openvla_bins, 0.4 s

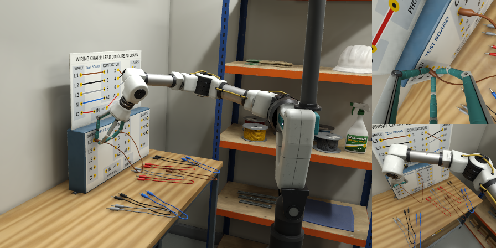R -358 70 1525, -57 72 39, 74 66 -14, 19, tips 0 -21 200, 12 5 198, -13 5 198. Base. Camera 1525, 5 -97 -24

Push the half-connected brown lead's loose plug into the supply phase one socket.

137 132 126 128 124 127 36 128 128 128 129 128 128 126 130 128 128 128 128
